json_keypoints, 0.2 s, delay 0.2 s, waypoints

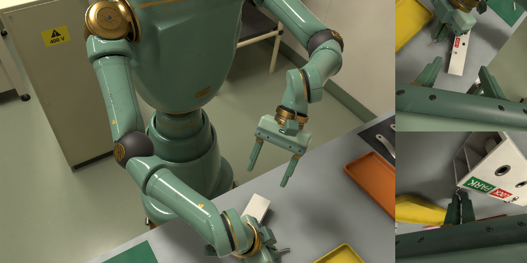R 659 -179 859, 19 55 -82, -94 33 0, 5. L 550 -115 992, 21 -53 -82, -92 -39 1, 70. Camera 827 -512 1645, -54 39 -75, 59 81 0
{"right": {"points": [635.7, -244.6, 956.3, 670.7, -183.2, 858.5, 647.2, -174.9, 858.5]}, "left": {"points": [524.5, -50.8, 1090.2, 508.6, -132.1, 992.5, 591.5, -97.4, 991.4]}}

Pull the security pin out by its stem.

{"right": {"points": [635.9, -244.2, 954.3, 668.1, -181.8, 856.4, 649.2, -175.2, 856.5]}, "left": {"points": [525.4, -50.4, 1089.6, 508.6, -132.4, 992.7, 591.6, -97.9, 990.7]}}
